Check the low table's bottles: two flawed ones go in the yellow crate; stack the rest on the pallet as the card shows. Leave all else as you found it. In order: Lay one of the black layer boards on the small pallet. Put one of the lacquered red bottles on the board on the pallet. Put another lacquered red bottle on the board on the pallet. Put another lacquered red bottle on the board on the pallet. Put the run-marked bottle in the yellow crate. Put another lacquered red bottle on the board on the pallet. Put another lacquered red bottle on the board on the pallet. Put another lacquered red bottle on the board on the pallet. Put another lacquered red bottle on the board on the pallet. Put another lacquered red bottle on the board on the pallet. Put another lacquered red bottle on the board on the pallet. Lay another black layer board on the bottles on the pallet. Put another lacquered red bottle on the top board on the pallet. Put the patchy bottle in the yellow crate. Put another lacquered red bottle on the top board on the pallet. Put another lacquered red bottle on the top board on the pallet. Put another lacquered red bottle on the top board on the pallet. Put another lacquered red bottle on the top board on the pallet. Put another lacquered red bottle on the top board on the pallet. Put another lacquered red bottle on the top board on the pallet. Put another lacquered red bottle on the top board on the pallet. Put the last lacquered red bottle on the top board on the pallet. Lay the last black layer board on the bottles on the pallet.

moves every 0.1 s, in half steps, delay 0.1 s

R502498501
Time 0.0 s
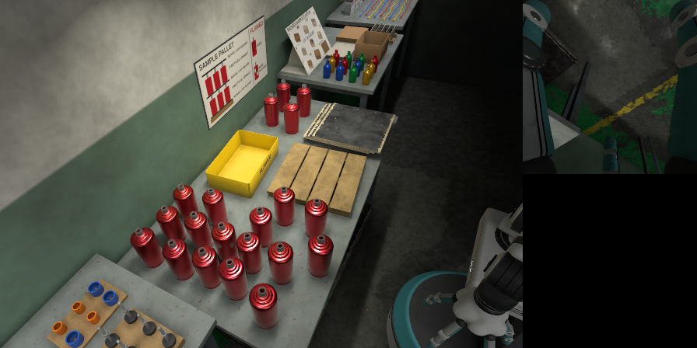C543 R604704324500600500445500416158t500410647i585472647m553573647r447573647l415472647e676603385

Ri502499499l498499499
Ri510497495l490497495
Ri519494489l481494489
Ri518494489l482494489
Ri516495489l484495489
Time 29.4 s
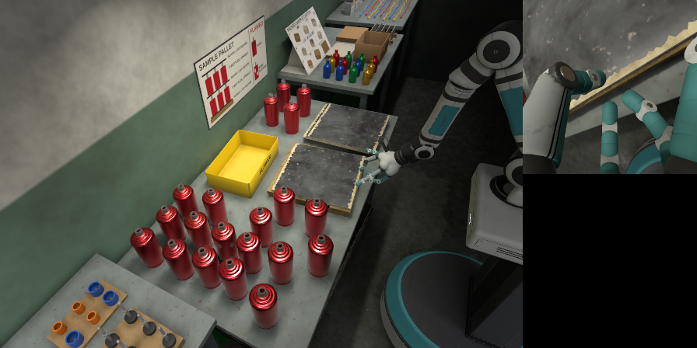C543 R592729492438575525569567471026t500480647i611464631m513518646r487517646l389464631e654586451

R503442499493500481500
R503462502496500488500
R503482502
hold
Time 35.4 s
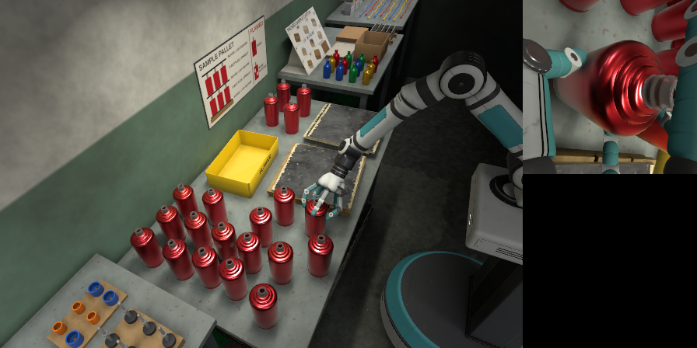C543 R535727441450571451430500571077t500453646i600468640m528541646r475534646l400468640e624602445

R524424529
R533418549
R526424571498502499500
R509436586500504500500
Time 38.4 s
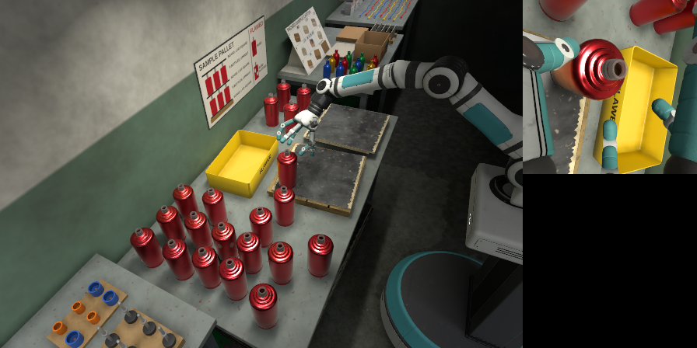C543 R519693507442573463446500584109t500437646i607465634m537552647r465549647l393465634e627614466

R555476585503516495500t500490500i506498494m508509500r492510500l494498494
R556490590503516495500t500489500m508510500r493510500
R557500593504516493500t500489500m507510500r493510500
R555504592504516493500t500488500m507510500r493510500
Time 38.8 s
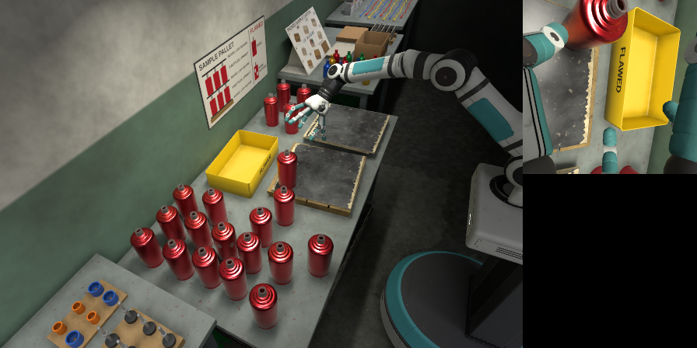C543 R531692527442576472457500590138t500423647i609465633m546564647r456561647l391465633e633613472

R553502588504516493500t500489500i502499498m507509500r493510500l498499498
R543502570503514495500t500493500i502499498m504506500l498499498
R530502550502510497500m501502500
R517500525m499499500
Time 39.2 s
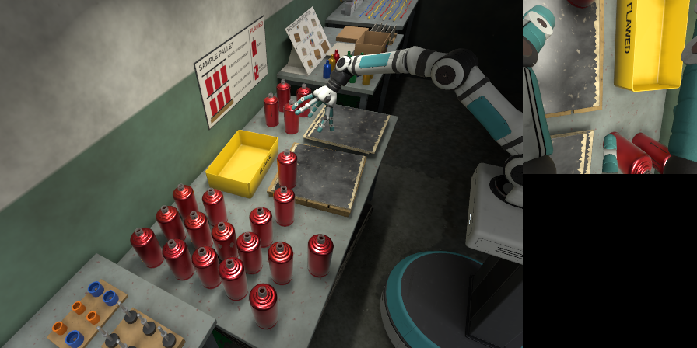C543 R539693541442578478465500594156t500414646i608465634m551571647r450569647l392465634e636616477

R507498507501502498500m499498500
hold
hold
hold
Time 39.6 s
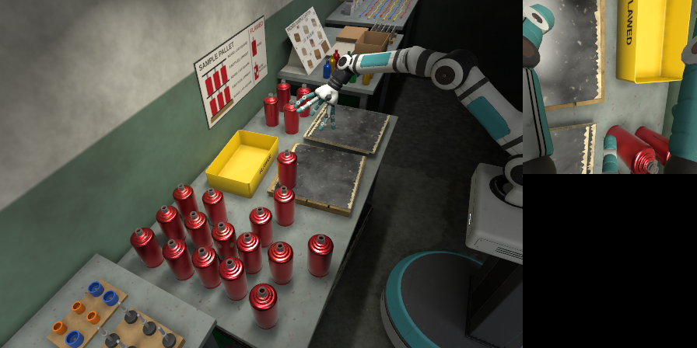C543 R539693541442579479465500594155t500414646i608465634m550569647r450569647l392465634e636616478

hold
hold
R499498497
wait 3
B502498500
B507491500
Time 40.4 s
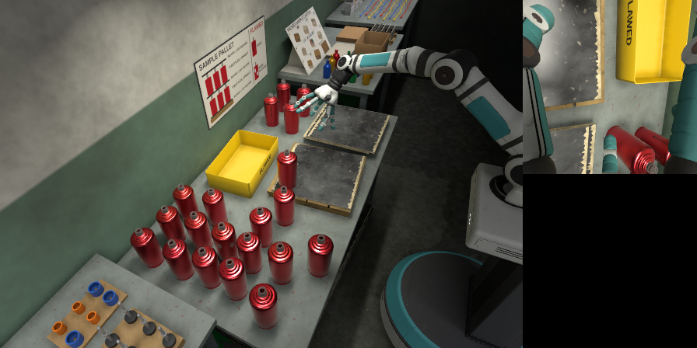C543 R539693541442579479465500594155t500414646i608465634m550569647r450569647l392465634e636616478

B515482500
B523473500
B530465500
B535458500
